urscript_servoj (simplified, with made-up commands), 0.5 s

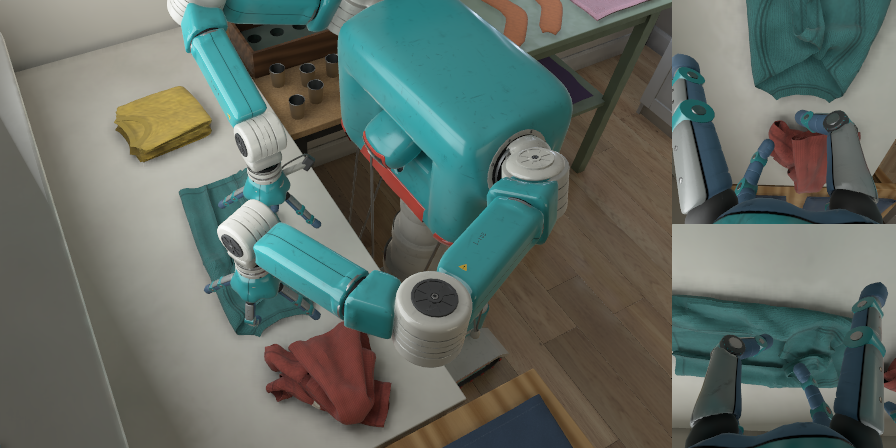R joints 111 34 -96 108 106 -67 45, 373 -33 880, 0 0 -100, 70 71 0, 37, tips 0 -25 123, 92 0 112, 0 26 123, -96 0 109. L joints 90 46 -77 97 -85 85 -67, 475 135 885, 0 0 -100, -72 -69 0, 37, tips 0 25 123, 96 0 109, 0 -25 123, -96 0 108. Torso joints 357. Base. Camera 646 653 1799, -32 -52 -79, -86 51 1
right: servoj([1.9367, 0.5879, -1.6777, 1.8844, 1.8430, -1.1675, 0.7916])
right: rq_move(180)
right: set_thumb([0.000, -0.025, 0.123])
right: set_index([0.092, 0.000, 0.112])
right: set_middle([0.000, 0.026, 0.123])
right: set_ring([-0.096, 0.000, 0.109])
left: servoj([1.5785, 0.7994, -1.3463, 1.6857, -1.4856, 1.4922, -1.1703])
left: rq_move(180)
left: set_thumb([0.000, 0.025, 0.123])
left: set_index([0.096, 0.000, 0.109])
left: set_middle([0.000, -0.025, 0.123])
left: set_ring([-0.096, 0.000, 0.108])
set_torso([0.357])
set_base([0.000, 0.000, 0.0000])

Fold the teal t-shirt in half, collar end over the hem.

right: servoj([1.9056, 0.3595, -1.6434, 1.6773, 1.8271, -1.1883, 0.6462])
right: rq_move(179)
right: set_thumb([0.000, -0.026, 0.123])
right: set_index([0.095, 0.000, 0.109])
right: set_ring([-0.096, 0.000, 0.108])
left: servoj([1.5635, 0.7155, -1.3735, 1.5582, -1.5207, 1.4628, -1.0204])
left: rq_move(181)
left: set_thumb([0.000, 0.026, 0.123])
left: set_index([0.096, 0.000, 0.108])
left: set_ring([-0.097, 0.000, 0.108])
